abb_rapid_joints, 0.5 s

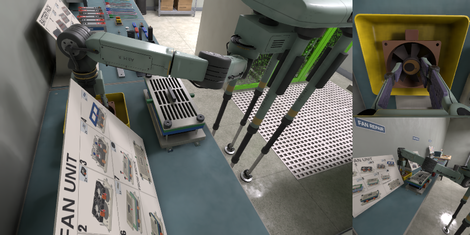R joints -44 109 92 65 72 97 68, 840 106 52, 0 0 -100, -100 0 0, 44. Torso joints 567. Base. Camera 769 623 513, -29 -65 -70, -94 31 9
MoveAbsJ [-43.5,109.4,91.7,64.7,71.6,96.7,68.2], vmax, fine, tool0;
g_MoveTo 44.1;
Set_torso [567.3];
Set_base [0.0,0.0,0.0];

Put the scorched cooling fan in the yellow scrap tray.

MoveAbsJ [-43.6,109.2,91.7,64.9,71.8,96.5,68.6], vmax, fine, tool0;
g_MoveTo 60.3;
Set_base [-0.2,0.0,0.0];
